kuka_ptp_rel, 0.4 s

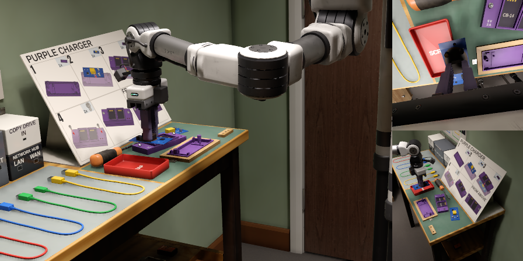R joints -71 86 86 115 92 95 -28, 673 103 80, 0 0 -100, -27 -96 0, 17. Torso joints 613. Camera 292 1515 518, 18 -94 -29, -98 -18 -5

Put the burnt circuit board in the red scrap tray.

PTP_REL {A1 -1.17, A2 -1.56, A3 2.80, A4 -5.21, A5 2.87, A6 -2.28, A7 5.32}
GRIP(10.7)
